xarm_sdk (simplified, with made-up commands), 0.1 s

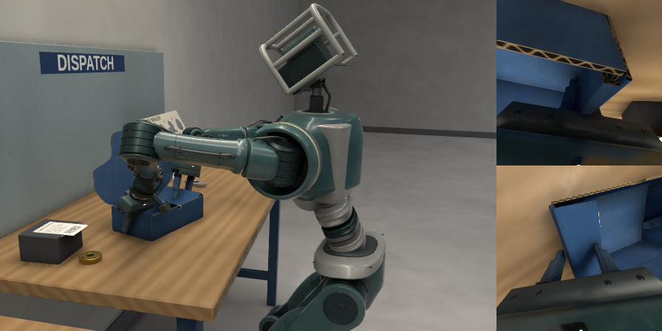R 499 -70 67, 6 32 -95, 11 94 32, 54. L 546 154 23, 44 -6 -90, 12 99 -1, 14. Base. Camera -275 1167 515, 38 -90 -23, -92 -40 2
right.set_servo_cartesian([499.5, -70.5, 67.2, 161.3, 1.0, 172.8])
right.set_gripper_position(420)
left.set_servo_cartesian([545.7, 153.6, 22.6, -179.6, 26.2, 173.2])
left.set_gripper_position(108)
base.move(0.0, 0.0, 0.0)

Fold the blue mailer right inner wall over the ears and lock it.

right.set_servo_cartesian([501.7, -70.5, 59.7, 167.4, 0.8, 172.9])
right.set_gripper_position(419)
left.set_servo_cartesian([547.7, 155.8, 4.1, -180.2, 27.6, 173.3])
base.move(0.0, -0.1, 0.0)
